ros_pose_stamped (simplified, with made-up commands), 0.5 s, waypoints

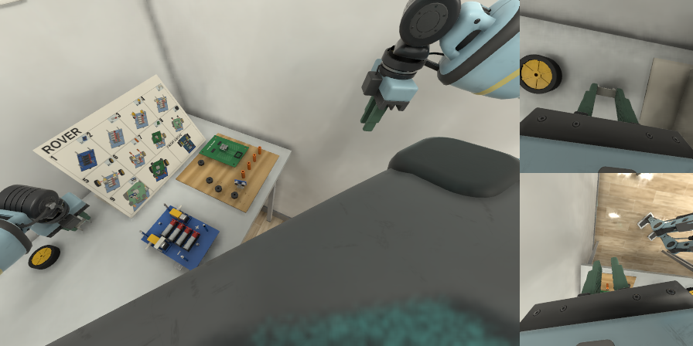R 355 -438 1066, 0 0 -100, -84 55 0, 19. L 617 362 785, 27 16 -95, 53 -85 0, 33. Base. Camera 142 -34 1372, 52 -27 -81, -46 -89 0
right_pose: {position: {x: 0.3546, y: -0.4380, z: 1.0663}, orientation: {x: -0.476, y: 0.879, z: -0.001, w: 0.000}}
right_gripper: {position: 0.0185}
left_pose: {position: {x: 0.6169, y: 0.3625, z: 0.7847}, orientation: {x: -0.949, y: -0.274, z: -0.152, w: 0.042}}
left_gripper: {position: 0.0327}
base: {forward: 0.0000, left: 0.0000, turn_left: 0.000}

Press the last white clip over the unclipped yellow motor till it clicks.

right_pose: {position: {x: 0.3545, y: -0.4381, z: 1.0664}, orientation: {x: -0.476, y: 0.879, z: -0.001, w: 0.000}}
left_pose: {position: {x: 0.5656, y: 0.3363, z: 0.8235}, orientation: {x: -0.949, y: -0.280, z: -0.139, w: 0.046}}
left_gripper: {position: 0.0010}
base: {forward: 0.0001, left: 0.0000, turn_left: 0.000}
